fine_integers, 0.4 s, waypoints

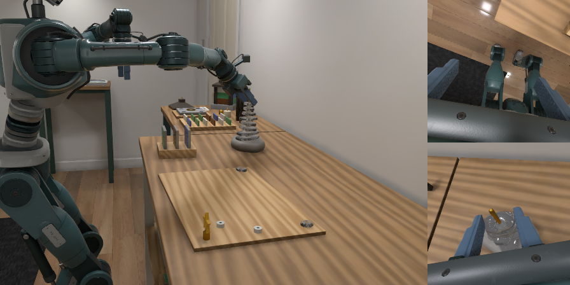R 702 -99 175, 69 13 -71, 19 -98 1, 42. L 309 170 250, 0 0 -100, 0 -100 0, 110. Base. Camera 19 -1359 387, 39 89 -25, 92 -39 2
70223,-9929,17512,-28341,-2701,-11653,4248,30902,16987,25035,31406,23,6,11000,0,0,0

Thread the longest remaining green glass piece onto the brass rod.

70245,-9930,17498,-28378,-2591,-11651,5248,30900,16987,25034,31404,28,6,11000,4,27,1
